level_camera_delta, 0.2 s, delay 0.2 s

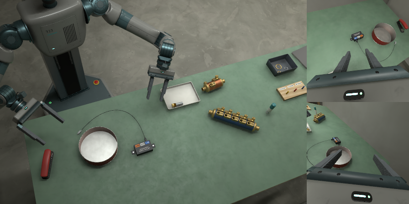R -380 1242 551, 78 44 -45, -41 -18 -89, 128. L 93 1301 784, -18 79 -59, -98 -21 2, 60. Camera 1512, 6 86 50, 100 -7 0

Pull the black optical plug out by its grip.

R500500500500500500500 L456556426516479495476
